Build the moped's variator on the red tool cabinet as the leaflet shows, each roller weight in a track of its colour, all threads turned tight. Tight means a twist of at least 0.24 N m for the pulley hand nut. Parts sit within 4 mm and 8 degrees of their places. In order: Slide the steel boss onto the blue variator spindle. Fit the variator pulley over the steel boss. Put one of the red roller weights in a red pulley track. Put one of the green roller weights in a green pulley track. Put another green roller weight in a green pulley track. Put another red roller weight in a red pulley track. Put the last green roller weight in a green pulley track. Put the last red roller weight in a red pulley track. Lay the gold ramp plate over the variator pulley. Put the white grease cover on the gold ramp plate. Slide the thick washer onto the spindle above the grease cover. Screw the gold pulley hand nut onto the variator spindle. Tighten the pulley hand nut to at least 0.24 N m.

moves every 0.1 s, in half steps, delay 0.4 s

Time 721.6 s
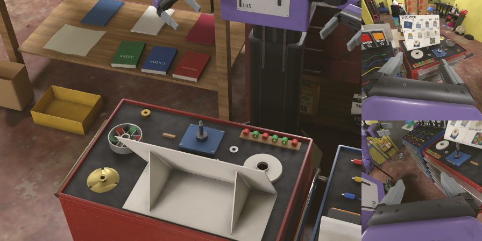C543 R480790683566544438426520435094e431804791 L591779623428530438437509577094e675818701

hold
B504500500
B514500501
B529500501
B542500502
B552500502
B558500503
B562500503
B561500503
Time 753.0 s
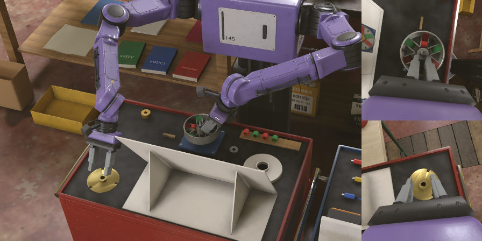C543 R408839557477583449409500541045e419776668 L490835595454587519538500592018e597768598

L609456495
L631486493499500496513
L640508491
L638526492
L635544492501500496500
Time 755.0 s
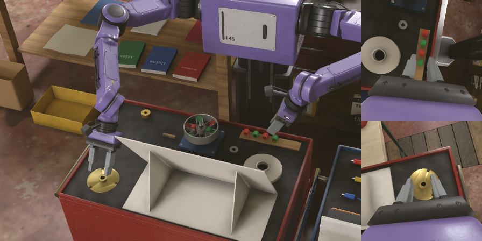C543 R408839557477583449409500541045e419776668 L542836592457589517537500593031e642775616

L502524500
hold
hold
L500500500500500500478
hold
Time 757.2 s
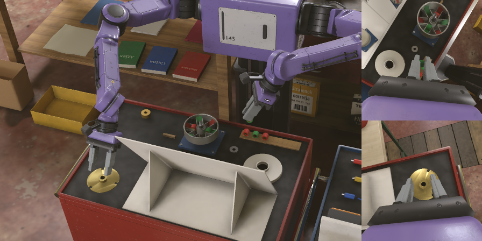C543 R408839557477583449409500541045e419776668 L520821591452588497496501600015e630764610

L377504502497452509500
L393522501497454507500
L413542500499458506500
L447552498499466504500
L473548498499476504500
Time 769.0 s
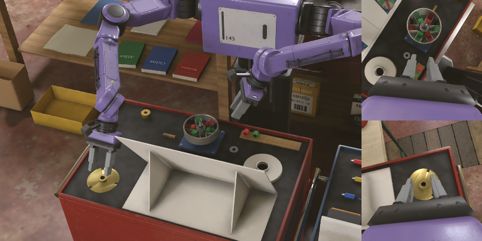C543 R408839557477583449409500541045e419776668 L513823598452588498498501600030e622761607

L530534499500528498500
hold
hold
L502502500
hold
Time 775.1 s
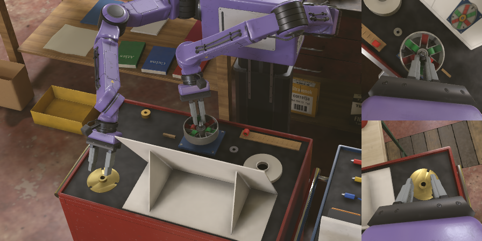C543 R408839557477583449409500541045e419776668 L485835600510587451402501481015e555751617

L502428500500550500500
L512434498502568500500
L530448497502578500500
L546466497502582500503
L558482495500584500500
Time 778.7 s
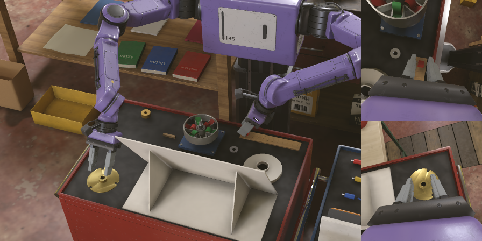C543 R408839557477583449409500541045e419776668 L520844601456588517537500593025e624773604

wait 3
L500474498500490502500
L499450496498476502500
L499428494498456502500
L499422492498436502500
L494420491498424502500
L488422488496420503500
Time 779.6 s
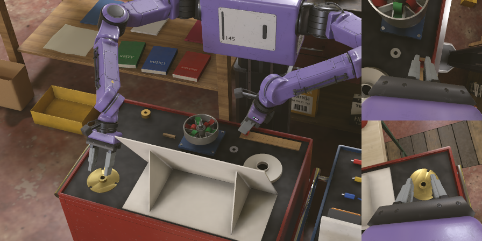C543 R408839557477583449409500541045e419776668 L520843600456588516534500594015e624772604

L471430484496418503500
L456444481496416503500
L440462477497416505500
L431478475497416505500
L427490473497416505500
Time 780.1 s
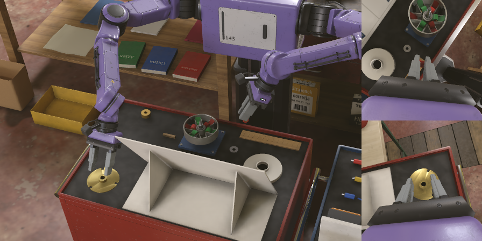C543 R408839557477583449409500541045e419776668 L519828599452588496494502600015e628764609

L429496475497416505500
L429498475497416505500
L429498477497416505500
L430500479497416505500
L432506481497416505500
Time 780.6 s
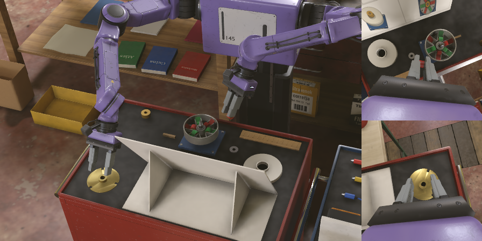C543 R408839557477583449409500541045e419776668 L506820593464587465434503575015e610751608

L443524483496416503500
L458540489496420503500
L477548494496430503500
L491544497496446503500
L500530498498466502500
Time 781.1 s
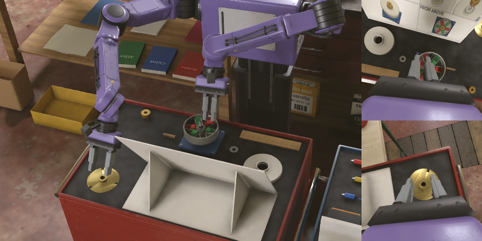C543 R408839557477583449409500541045e419776668 L492821589489585448403502524015e580746610

hold
hold
hold
hold
L500506502
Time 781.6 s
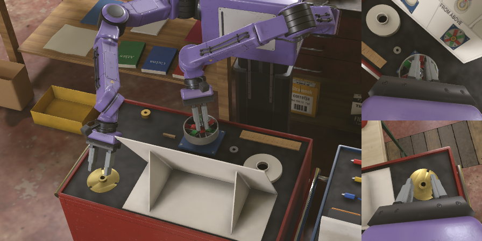C543 R408839557477583449409500541045e419776668 L488829587510584447402500482015e561751614

L500512502
L500518502
L502522500
L502522500
L502520500
L500512500
hold
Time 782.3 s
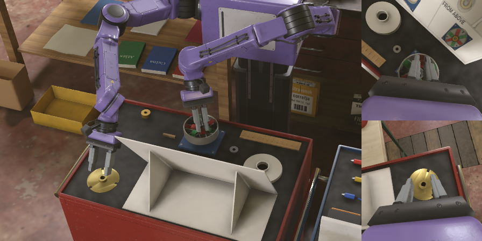C543 R408839557477583449409500541045e419776668 L488831588510584447402500481015e560752614

hold
hold
L500500500500500500510
L500500500500500500503
R500512500 L500484500
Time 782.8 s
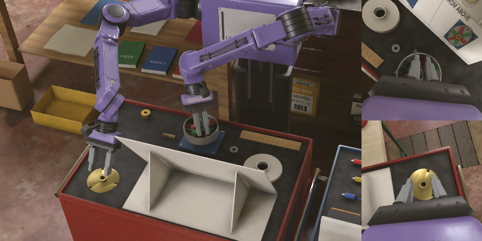C543 R408839557477583449409500541045e419776668 L488834587510584447402500481015e559754613

R500534500500502500500 L500454500500504500500
R500548500 L513428492500514500500
R500546500 L537414476502526500500
R500532500 L566430457504536499521
L593458438504542499500e640472473
L610490429504544499539e653492471
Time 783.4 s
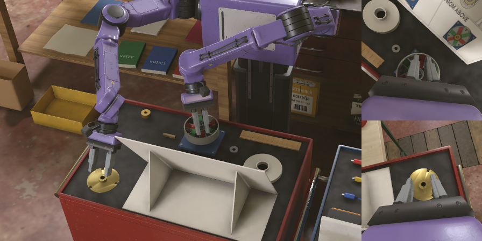C543 R408841557477583449409500541045e419777667 L488832587510584447402500482018e560753613

L618510426504544499500e656510475
R500500500500500500474 L614530429506544499500e653528479
R500500500 L610546431506544499500
L601562437504544499500
L592572442504542499500
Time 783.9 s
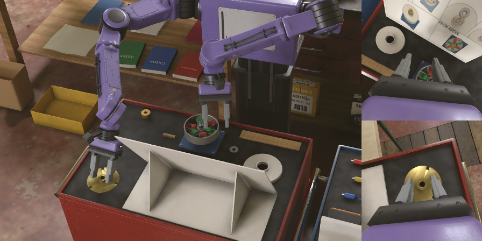C543 R407847557477583449409500542045e419780666 L501820578497585447400501506058e582746610

L575572453502536500500
L555560467502526500500
L533540480502516500500
L517520491
L506506497500504500500
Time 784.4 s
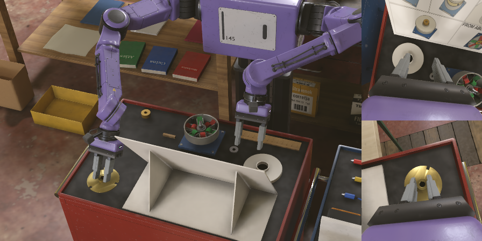C543 R408847557477583449409500542027e419780666 L523829564482587454407500537058e611754607

hold
hold
hold
R506470509500498500500
R511438518500494500500
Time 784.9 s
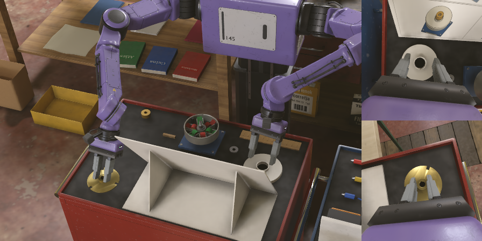C543 R408847557477583449409500542027e419780666 L531838560476587458413500549058e619760606

R521402531500490500500
R532384547500484500500
R547388565500482500500
R562402581500480500500
R578432595502480500500
R593458598502480500500
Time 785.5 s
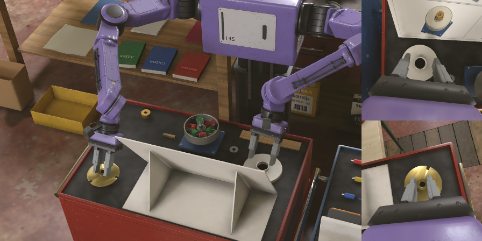C543 R409840559478583448408500539027e417776670 L531838559476587458413500549058e619760606

R607480596502480500500
R618492590500480500500
R627498581502480500500
R633500570502480500500
R639500556502480500500
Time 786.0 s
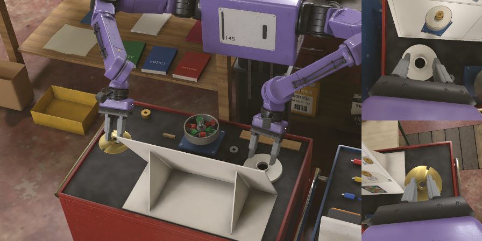C543 R422822576485582445404500526027e411767687 L531838559476587458413500549058e619760606

R643500544500478498500
R647500531500478498500
R649502518500480500500
R643508507500480500500
R632514499500482500500
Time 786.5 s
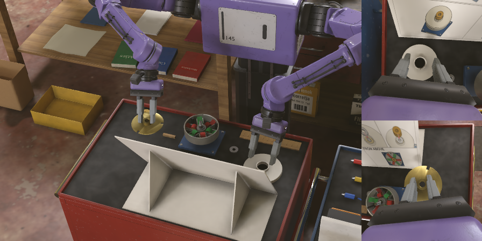C543 R447821591492583444401499513027e410765694 L531838560476587458413500549058e619760606

R605516495500486498500
R574514496500490498500
R540508498
R518504499500496500500
hold
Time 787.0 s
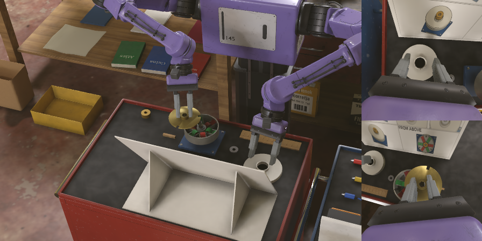C543 R477822595500582443400499499027e416759682 L531838559476587458413500549058e619760606

hold
hold
R502504500
R502510502502500500500
R500518502e497514492
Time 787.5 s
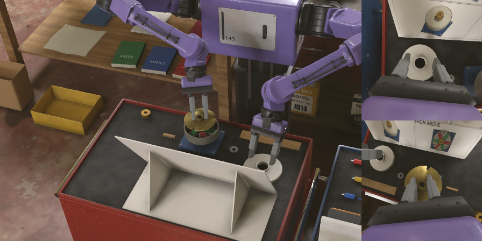C543 R486824594503583444400500494027e420758676 L531838560476587458413500549058e619760606

R500522500
R500522500
R500522500
R500518502
R500516502
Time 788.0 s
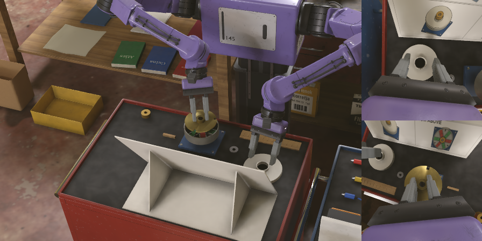C543 R487826594503583444400500494027e420759675 L531838559476587458413500549058e619760606

R500514502
R500514500
hold
hold
hold
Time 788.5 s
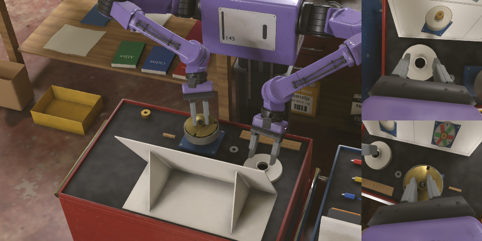C543 R487830594503583444400500494027e420761673 L531838559476587458413500549058e619760606

R500500500500500500510
R500500500500500500509
hold
hold
R500496502 L500504500
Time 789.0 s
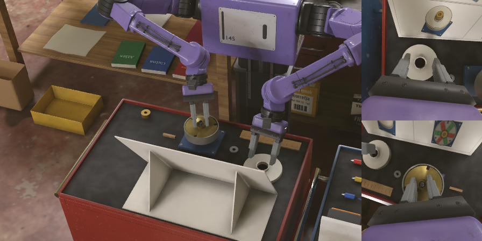C543 R487832594503583444400500494030e420762673 L531838560476587458413500549058e619760606

R500474502502500500500 L500524500
R495448505504502499500 L500544502
R473432521514506500500 L500550502
R448436539522510498504 L500540500
R421456560530512497500 L500524500
R403482575532512497507 L500510502500500500500
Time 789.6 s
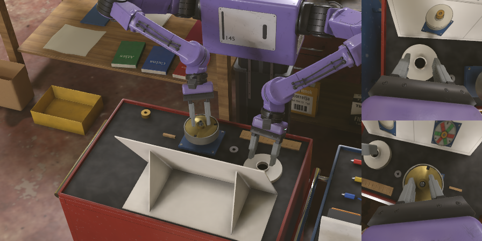C543 R487830595503583445400500494036e420762673 L531840559476587458413500549058e619761606

R394502582534512498500
R392514584534514498500 L498500502500500500473
R392528582534514498500 L500500500
R395540580534514498500
R401556577536514498500
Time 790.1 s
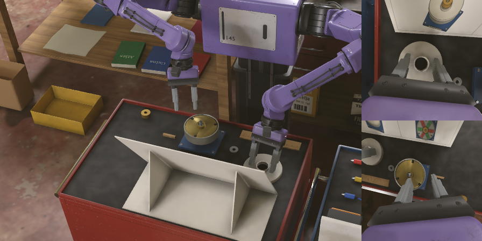C543 R473820604501591459400502501048e415759685 L531846560476587458413500549058e618763604

R407568574534514498503
R418578566534512498500
R430578558530510499500
R448564543524508500500
R464548530516506501500
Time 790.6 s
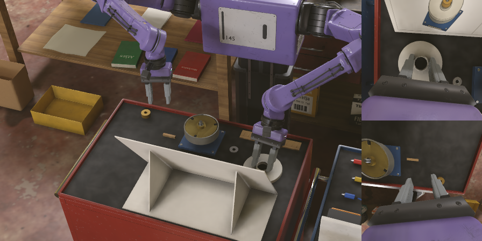C543 R452827620500598481401502511049e408765701 L531846560476587458413500549039e618763604

R481528517510504500500
hold
hold
hold
hold
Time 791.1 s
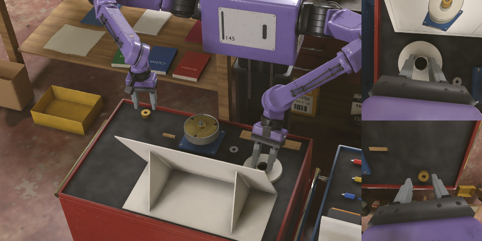C543 R439840630500600498402500517051e406771707 L531846560476587458413500549039e618763604

L494474503500502500500
L487446508500506500500
L476414516500512500500
L468396526500518500500
L453394538500522500500
L437402551500526500500
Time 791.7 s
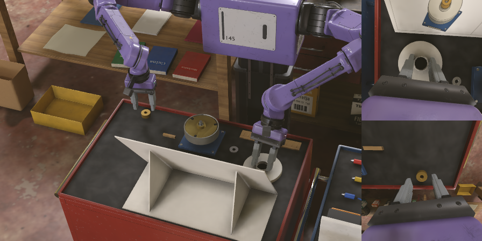C543 R439841631500600500402500518051e406772707 L531844560476587458413500549039e618763604

L419426562500526500500
L406450572500526500500
R498500500 L399474577500526500500
L395488580500526500500
L396496582500526502500
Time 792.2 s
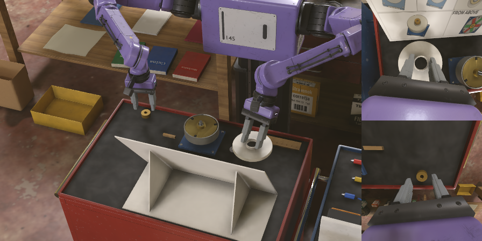C543 R439841631500600500402500518051e406772707 L522824567470587461421500561039e618756608

L396500582500526502500
L403506577500524502500
L412512569500522500500
L432516554500518500500
L452516538500512502500
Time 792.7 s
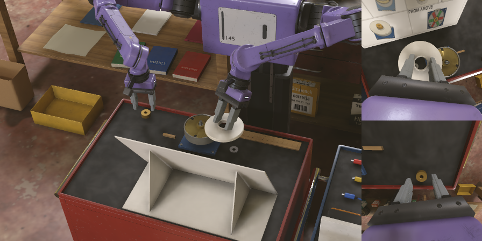C543 R439841631500600500402500518051e406772707 L501820583464587467433501574039e604751607

L475512520500508502500
hold
L498500502
hold
hold
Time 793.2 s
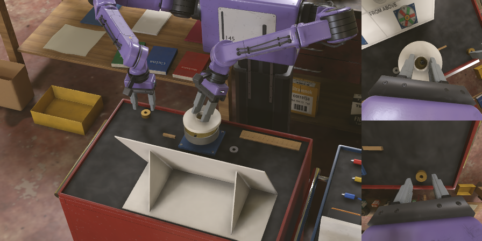C543 R438841631500600500402500518051e406772707 L485822595460587472444500583039e589751605

hold
L502508500
L502516500
L502524502
L502526502
L500528500
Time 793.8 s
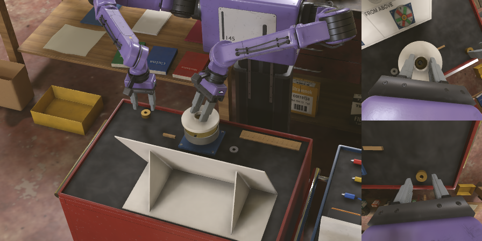C543 R439841631500600500402500518051e406772707 L484823595459587473445500583039e588751605

L500524500
L500522500
L500518500
L500516500
L500512500
